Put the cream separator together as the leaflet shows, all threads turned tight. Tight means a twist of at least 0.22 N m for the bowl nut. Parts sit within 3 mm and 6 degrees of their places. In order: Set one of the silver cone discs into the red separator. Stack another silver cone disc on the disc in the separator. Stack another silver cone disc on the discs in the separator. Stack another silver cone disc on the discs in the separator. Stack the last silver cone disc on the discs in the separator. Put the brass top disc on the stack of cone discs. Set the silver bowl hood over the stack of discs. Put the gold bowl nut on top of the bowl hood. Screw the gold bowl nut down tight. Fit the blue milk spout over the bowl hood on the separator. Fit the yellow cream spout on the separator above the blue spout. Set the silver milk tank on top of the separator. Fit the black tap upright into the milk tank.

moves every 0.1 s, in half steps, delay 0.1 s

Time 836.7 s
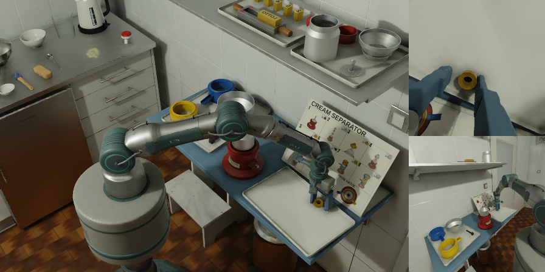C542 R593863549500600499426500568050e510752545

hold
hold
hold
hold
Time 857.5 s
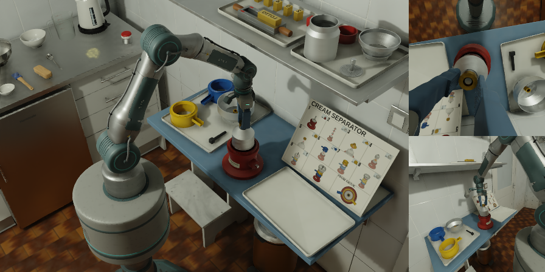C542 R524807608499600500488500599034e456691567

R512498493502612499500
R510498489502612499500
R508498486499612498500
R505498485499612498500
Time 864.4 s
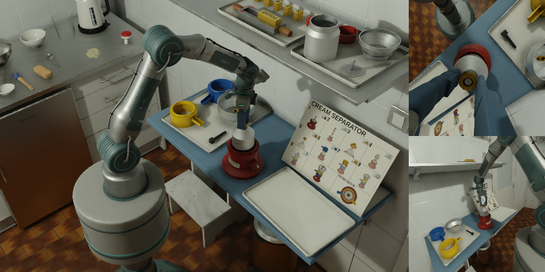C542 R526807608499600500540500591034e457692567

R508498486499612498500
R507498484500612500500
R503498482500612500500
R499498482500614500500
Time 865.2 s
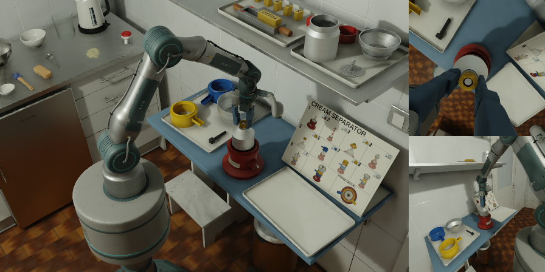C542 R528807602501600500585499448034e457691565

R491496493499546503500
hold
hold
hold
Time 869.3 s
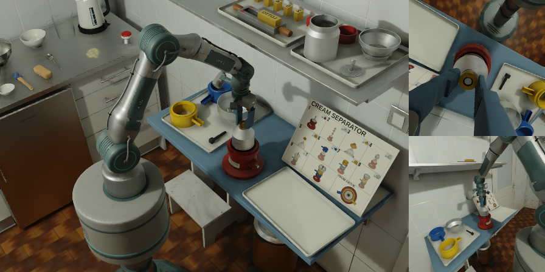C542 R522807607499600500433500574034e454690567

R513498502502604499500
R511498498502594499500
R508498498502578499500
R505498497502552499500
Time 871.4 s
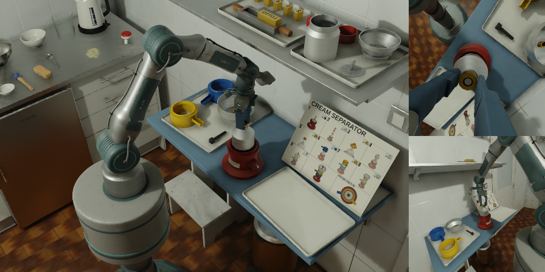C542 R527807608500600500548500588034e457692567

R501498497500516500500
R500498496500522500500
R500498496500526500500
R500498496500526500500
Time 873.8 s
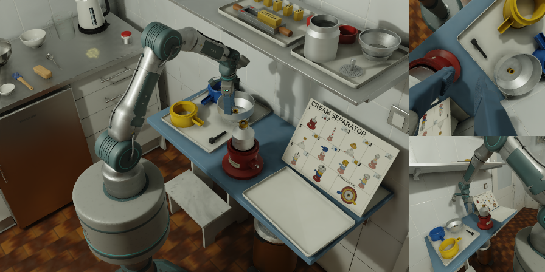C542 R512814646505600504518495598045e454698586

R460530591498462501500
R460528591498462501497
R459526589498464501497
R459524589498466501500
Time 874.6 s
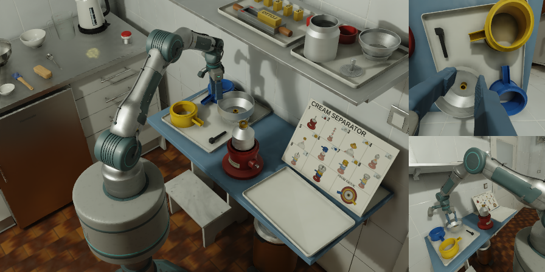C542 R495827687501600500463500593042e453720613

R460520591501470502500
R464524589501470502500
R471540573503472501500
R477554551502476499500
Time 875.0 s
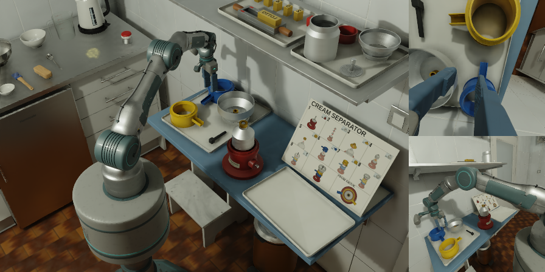C542 R487832708501600499442501582042e450738626

R486548524500486500500
R495534508501492502500
R501514497
hold
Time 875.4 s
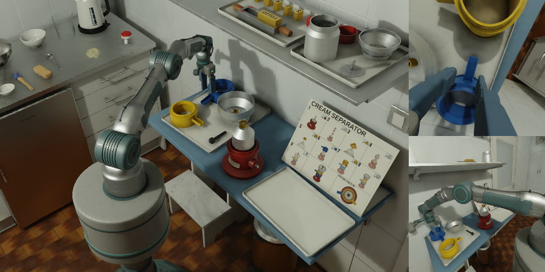C542 R484843716501600499432501573042e449752632

R498496497
hold
hold
hold
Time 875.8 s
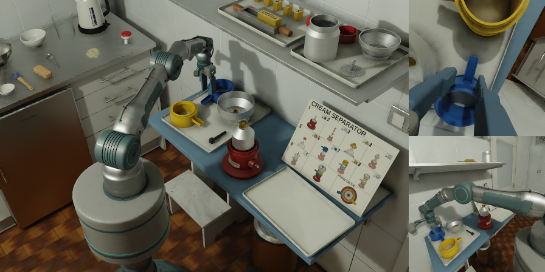C542 R484844716500600500432501573042e449752632

R499496494
hold
R499496494
hold
hold
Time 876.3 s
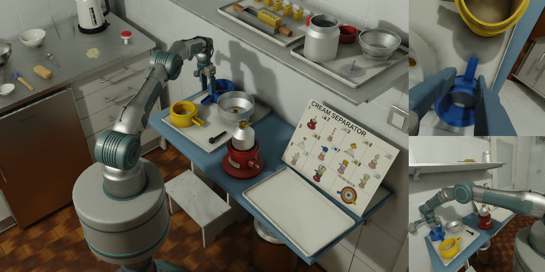C542 R484844715500600500432500573042e449751631

R499512494
R498530492
R498542492
R498544492502498499500
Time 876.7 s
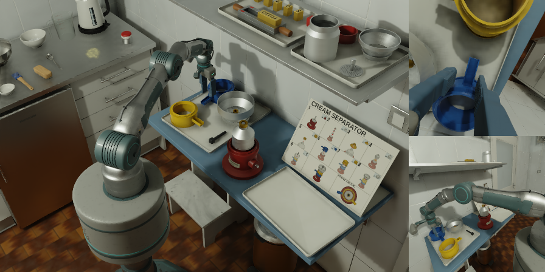C542 R484847715500600500432500573042e449752632

R498536492
R500524493
R500518493500500500500
R500514493
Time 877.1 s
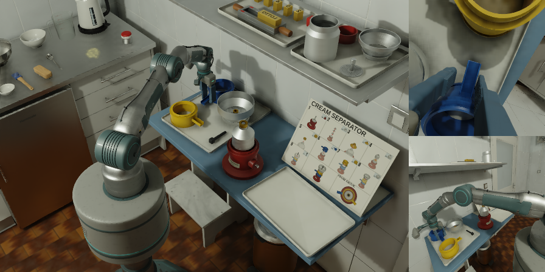C542 R484856714501600500431500573042e450755632

hold
R500498496
R500496496500500500475
hold
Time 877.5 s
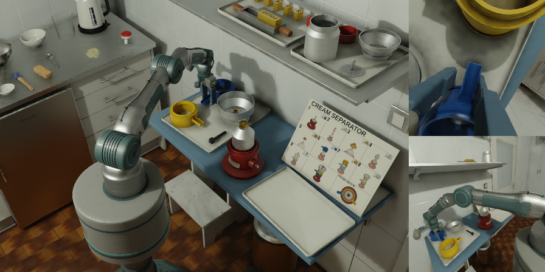C542 R484858714501600500431500573042e450757632

hold
hold
hold
hold
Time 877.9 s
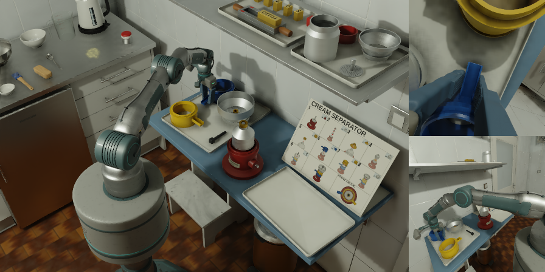C542 R485858714500600500431500573025e450757632

hold
hold
R498476497
R495452496
R485424490502502499500
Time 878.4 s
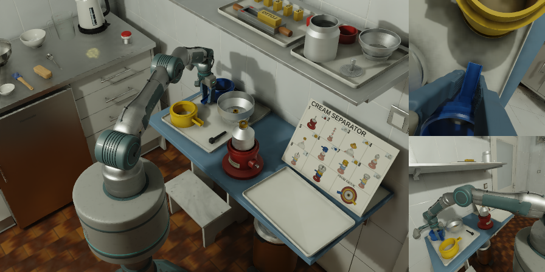C542 R484855714500600500431500573025e450756632

R473406481
R458402471502502496500
R449412460501504495500
R453420444500506496500
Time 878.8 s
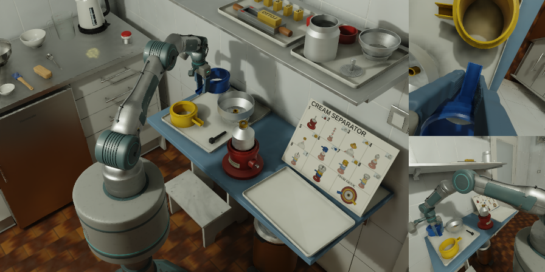C542 R477837709502600501433500574025e446738628

R466426430499506498500
R479432417497508499500
R489436411497508499500
R495438408497508499500
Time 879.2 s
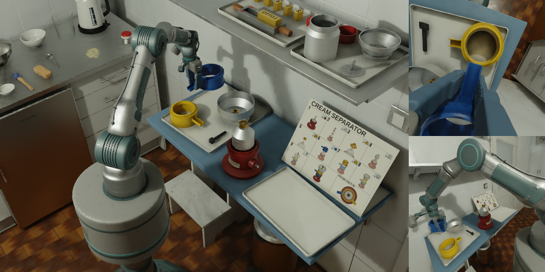C542 R470822694504600501437502578025e439716616

R501442407497510499500
R504444405496510500500
R508446403496510500500
R509448402497512499500
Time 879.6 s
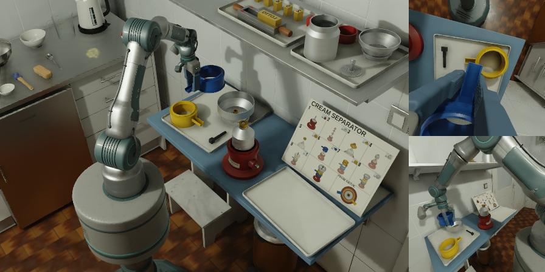C542 R470810674503600499442503582025e436700600

R512450402497516499500
R520452404497524499500
R530456406497532499500
R541464408498540501500
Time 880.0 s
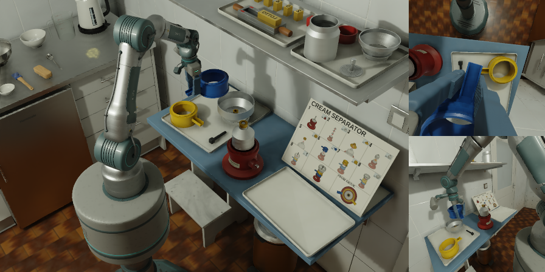C542 R473800653503600498456503590025e433689584

R549472413500544500500
R553480425500548500500
R553486436500550500500
R555492444502548499500
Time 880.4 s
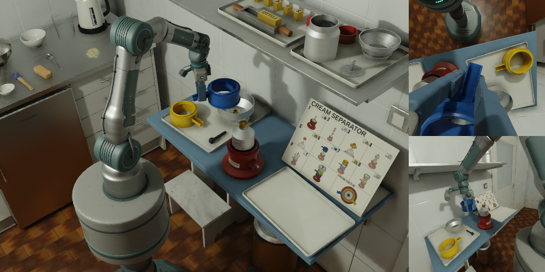C542 R483795636501600498489503599025e434684572

R557494450501548497500
R555498456501548497500
R555500459502548499500
R554502461503546498500
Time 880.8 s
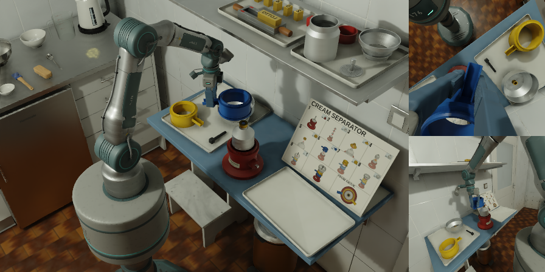C542 R495795626500600499526501597025e437684568

R548502467502540496500
R535500477501528497500
R521498485499518498500
R508498490499508498500
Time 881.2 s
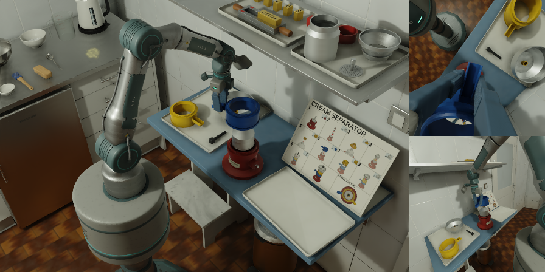C542 R505796620500600501550499586025e441685566

hold
hold
hold
hold
hold
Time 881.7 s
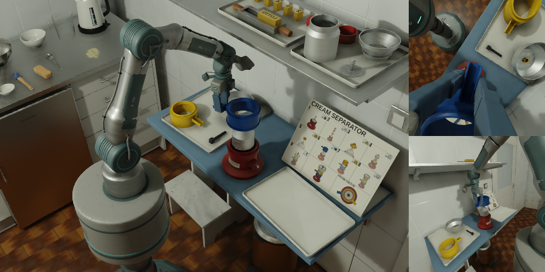C542 R505796619500600501552499585025e442685566

R498498501
hold
hold
hold
R499512494
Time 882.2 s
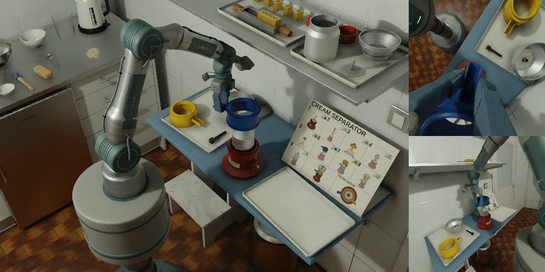C542 R505796620500600501552499585025e442685566

R500528493497500499500
R500546493
R500558496
R498566497
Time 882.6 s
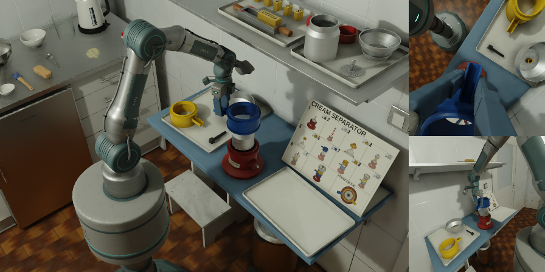C542 R506802619500600499552500585025e444686568

R499564498
R499564498
R498562497
R498550497
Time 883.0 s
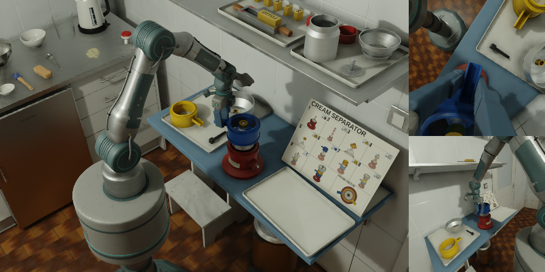C542 R506818619500600499552500585025e451691573

R498536497
R496522498
R499514498
R499510498
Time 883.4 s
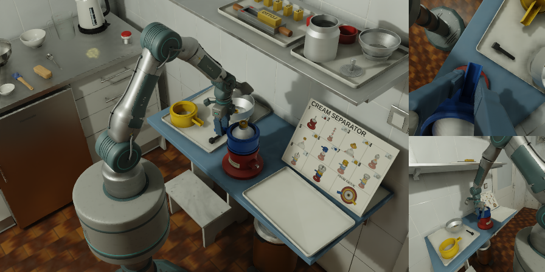C542 R506827619500600500552500585025e455694577

R499508498
hold
R499498498
hold
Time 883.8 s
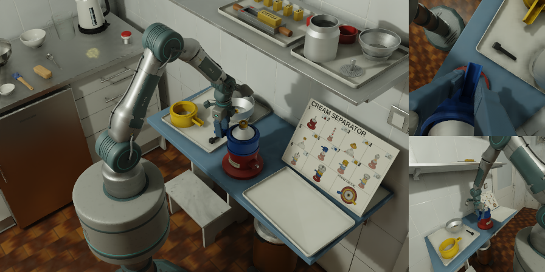C542 R505829619500600500552500585025e456695578

hold
R499498498500500500517
hold
hold
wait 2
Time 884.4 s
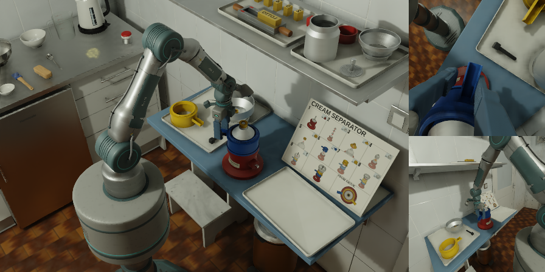C542 R506829619500600499552500585042e456695578

hold
R500486500
R501466502
R496450516
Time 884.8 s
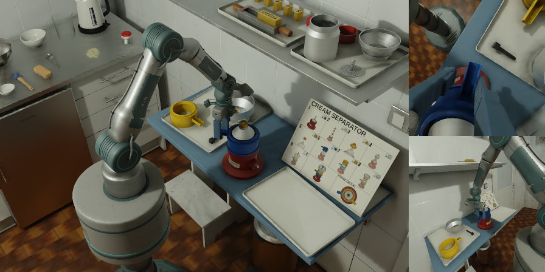C542 R506828619500600499552500585042e456695578

R484442535502502499500
R469462558
R458498578500502500500
R453526590
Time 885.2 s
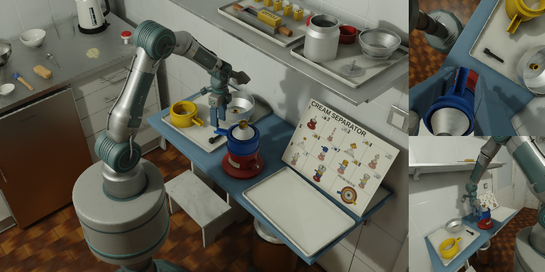C542 R501819629501600500553500585042e450692577

R453532593501504502500
R452530591
R450530589503504501500
R452532591503506501500
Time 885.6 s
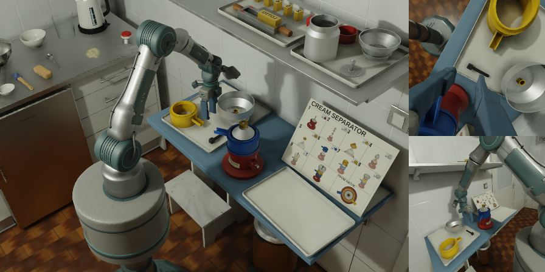C542 R492826650500600499555500583042e449698590

R452532591503508501500
R457542581502510499500
R465558562502514499500
R478560538503514501500
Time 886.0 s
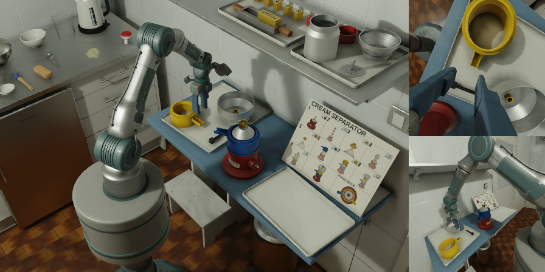C542 R482835669501600499561500579042e447707604

R490546515503510501500
R498524501503506501500
R498508497
hold
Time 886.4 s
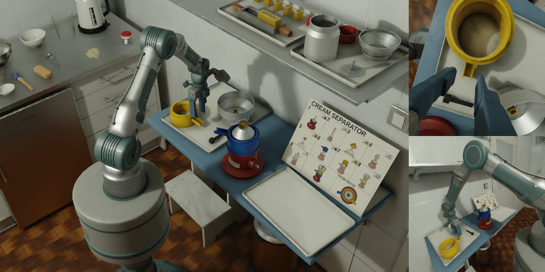C542 R480844673500600500566500575042e448714611

hold
hold
R499514494500502500500
R498532492
R495546491
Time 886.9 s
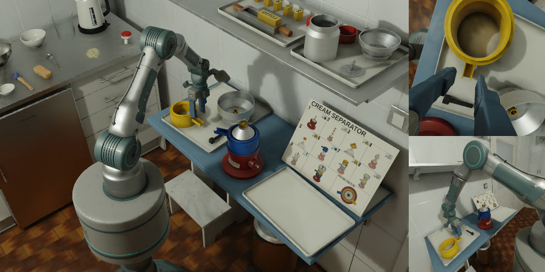C542 R480845672500600500566500575042e448715611

R495546491500500500500
R495538491
R496526493
R496518493
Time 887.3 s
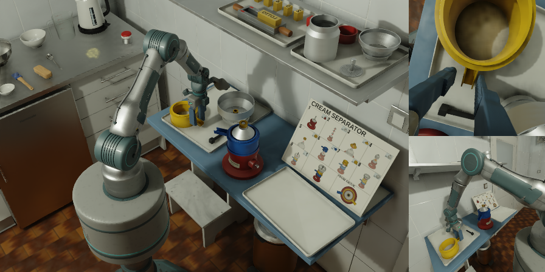C542 R479855671500600500567500575042e450720615

R497514495
R498506497
hold
R498496497500500500475
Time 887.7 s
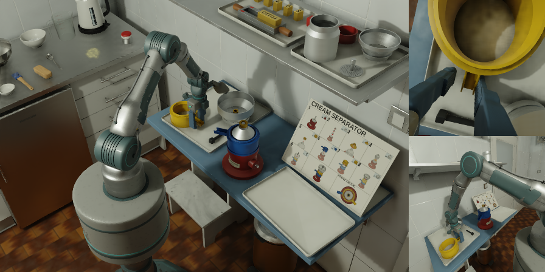C542 R479859671500600500567500575042e450722616

hold
hold
hold
hold
